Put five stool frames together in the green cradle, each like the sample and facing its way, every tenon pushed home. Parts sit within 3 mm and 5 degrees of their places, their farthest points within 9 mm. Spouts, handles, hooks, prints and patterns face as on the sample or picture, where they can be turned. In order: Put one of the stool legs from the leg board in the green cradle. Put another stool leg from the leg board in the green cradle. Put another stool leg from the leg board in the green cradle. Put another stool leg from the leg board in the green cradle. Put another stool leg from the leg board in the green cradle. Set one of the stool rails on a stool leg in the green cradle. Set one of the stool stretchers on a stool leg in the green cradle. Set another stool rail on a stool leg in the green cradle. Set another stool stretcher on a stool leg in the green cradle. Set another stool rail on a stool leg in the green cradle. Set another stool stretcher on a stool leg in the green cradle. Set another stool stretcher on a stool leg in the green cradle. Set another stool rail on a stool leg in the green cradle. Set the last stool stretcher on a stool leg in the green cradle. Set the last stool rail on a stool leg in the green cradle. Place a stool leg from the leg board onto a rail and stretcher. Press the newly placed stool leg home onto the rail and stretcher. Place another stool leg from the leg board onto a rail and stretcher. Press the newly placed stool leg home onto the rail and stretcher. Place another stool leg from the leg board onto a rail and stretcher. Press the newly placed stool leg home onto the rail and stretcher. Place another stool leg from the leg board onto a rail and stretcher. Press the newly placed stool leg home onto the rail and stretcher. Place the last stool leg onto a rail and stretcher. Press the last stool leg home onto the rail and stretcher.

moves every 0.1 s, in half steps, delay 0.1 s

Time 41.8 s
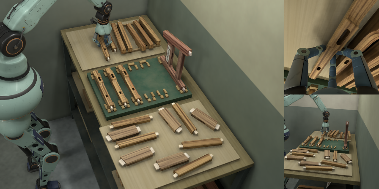C546 R464821656500600500594500533019t500475646i507511640m492511641e425693612

Rt500533481i488478488m513479488
Rt500532482m512478487
Ri489477487m512477487
hold
R500496500t500533481i490476487m510477487
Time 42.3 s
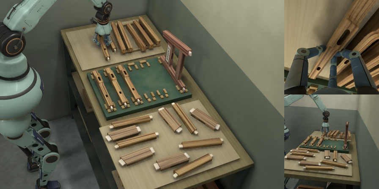C546 R464821656500600500594500533017t500475646i505511641m494511641e425693612

R500480500i491476488
R502460499i492476488m508476488
R510446487
R524440472502500499500t500534480i493475488m507476488
R545448447499500498500i494475489m506475488
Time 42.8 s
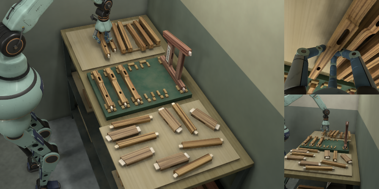C546 R465814655500600500594500534017t500475646i505510641m494510641e423688609

R562462425497498500500
R573474409i496475490m505475489
R576480403497498503500
R576486401494496502500t500535479i498474490m503475490
R576492401
